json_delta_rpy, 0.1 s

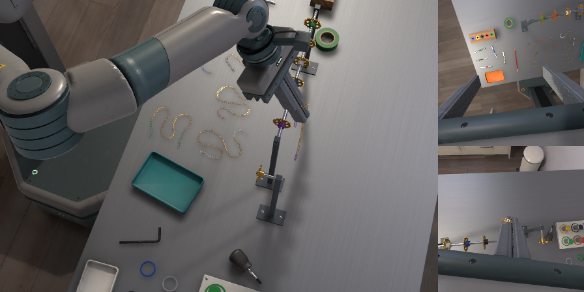R 762 -131 1202, 50 -8 -86, -15 -99 0, 1. L 593 279 1376, 0 0 -100, 0 -100 0, 128. Camera 819 -630 2207, -16 35 -92, 93 36 -2

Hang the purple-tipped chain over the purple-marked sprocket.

{"right": {"position": {"x": -1.9, "y": 0.7, "z": 0.0}, "grip": 0.00}}
